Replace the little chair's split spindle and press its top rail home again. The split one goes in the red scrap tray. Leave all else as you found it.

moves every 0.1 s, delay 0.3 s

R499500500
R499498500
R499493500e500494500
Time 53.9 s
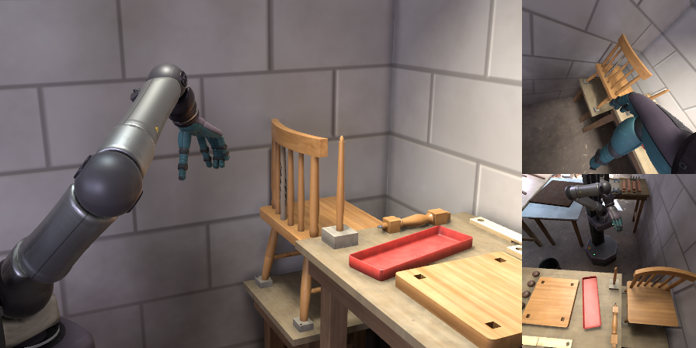C516 R462585574500600500547500588096t515488623i521606624m504606625r487607622l472604602e441561465

R500486499e500486500
R500478499e500479499
R500473499e500475500
R499469500e499473501
R499470500e499473501
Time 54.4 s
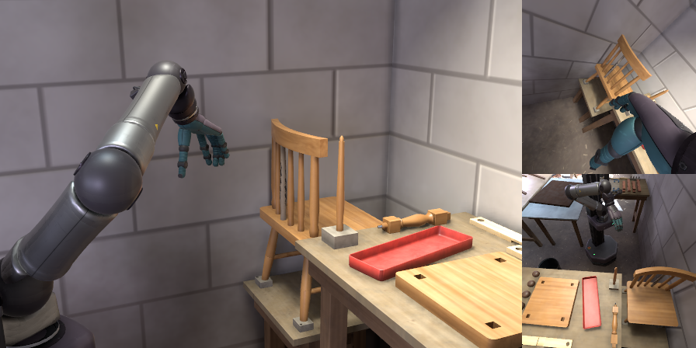C516 R462583574500600500547500588096t515488623i521606624m504606625r487607622l472604602e441559465

R499473500e500474501
R499475500e500475500
R499475500e500475500
R499474500e500475500
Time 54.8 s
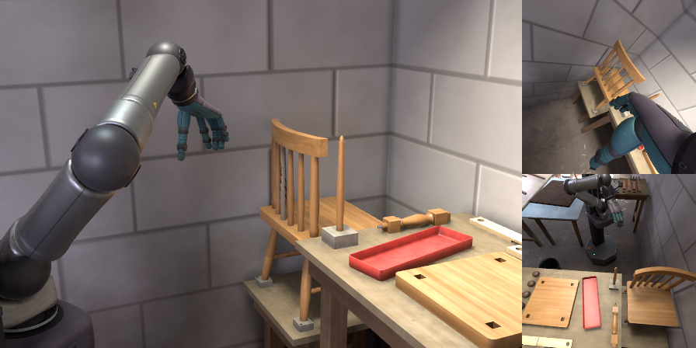C516 R463572574500600500547500588096t515488623i521606624m504606625r487607622l472604602e441550465

R499474499e500475500
R499475499e500475500
R499476499e500475499
R499474500e500474500
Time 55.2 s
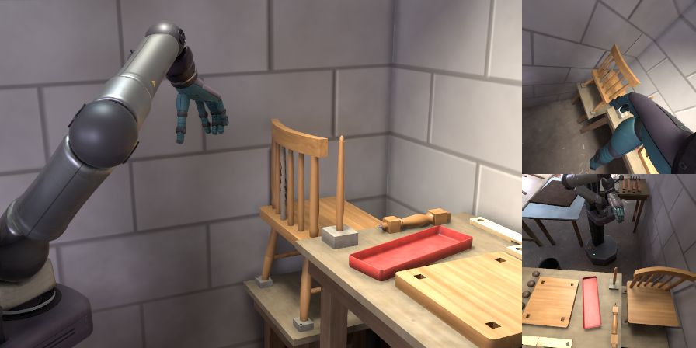C516 R463563574500600500547500588096t515488623i521606624m504606625r487607622l472604602e441541465

R500473500e500474500
R500474500e500474500
R499476499e500475499
R499481499e501477498
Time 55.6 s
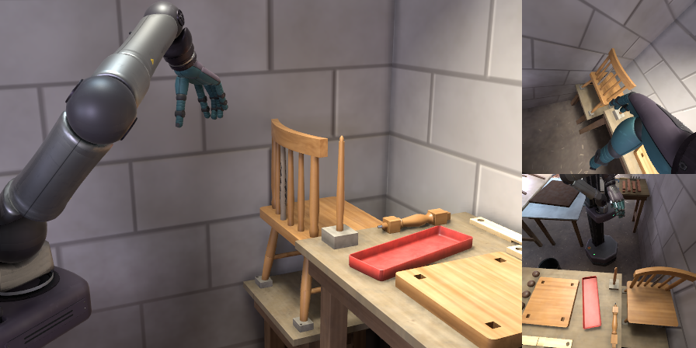C516 R462554574500600500547500588096t515488623i521606624m504606625r487607622l472604602e441532465

R499487499e501484498
hold
hold
hold
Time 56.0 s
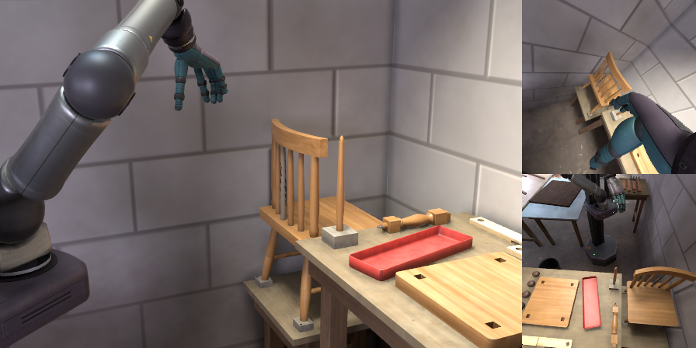C516 R462546574500600500547500588096t515488623i521606624m504606625r487607622l472604602e441523465

R499499500
B503496497
B507488491
B513478484
B519468478
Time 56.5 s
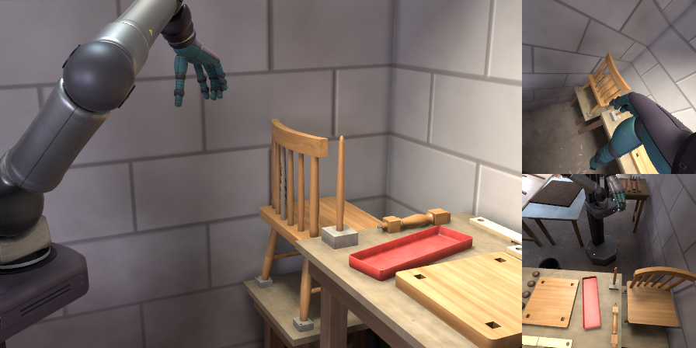C516 R463545574500600500547500588096t515488623i521606624m504606625r487607622l472604602e441521465

B524460472
B528453467
B530448463
B532444460
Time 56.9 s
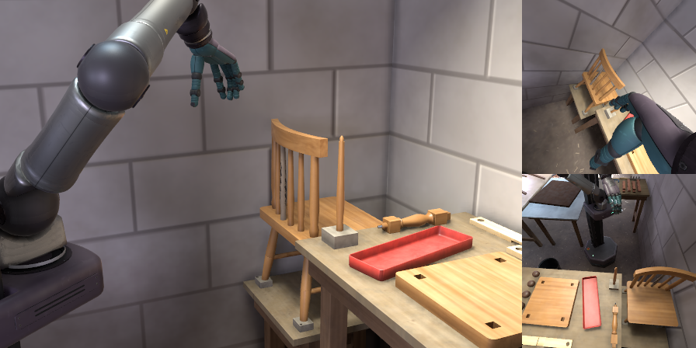C516 R475544571500600500551500586096t515488623i521606624m504606625r487607622l472604602e450521463

B533441458
B534441457
B533442458
B532445461
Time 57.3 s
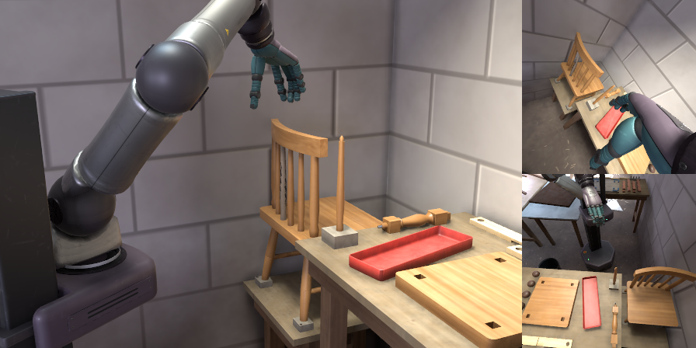C516 R509545561500600500560500580096t515488623i521606624m504606625r487607622l472604602e472521456

B530449464
B526455468
B522462472
B518470478
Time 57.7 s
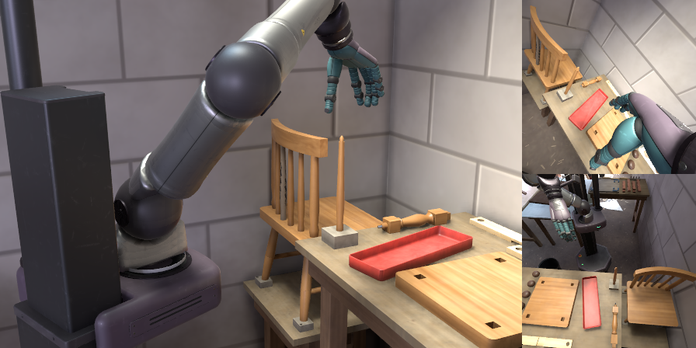C516 R546545544500600500569500572096t515488623i521606624m504606625r487607622l472604602e496521445

B513479485
B506489492
hold
hold
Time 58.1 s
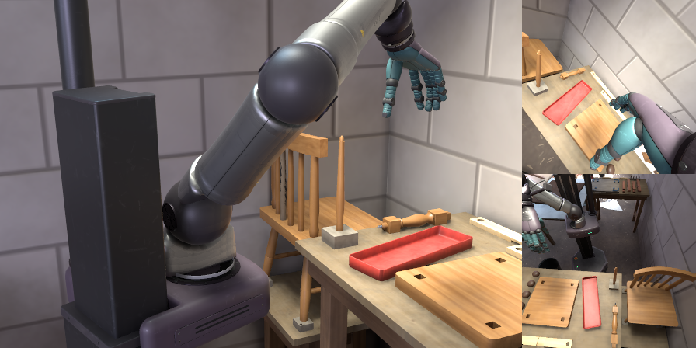C516 R570545530500600500575500566096t515488623i521606624m504606625r487607622l472604602e511521435

hold
hold
hold
hold
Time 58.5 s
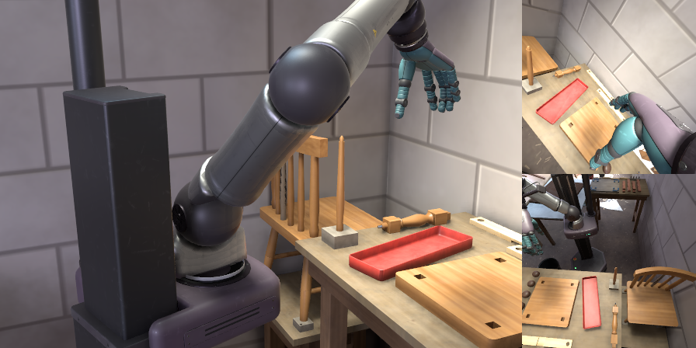C516 R573544528500600500576500565096t515488623i521606624m504606625r487607622l472604602e514521434

hold
hold
hold
hold
hold
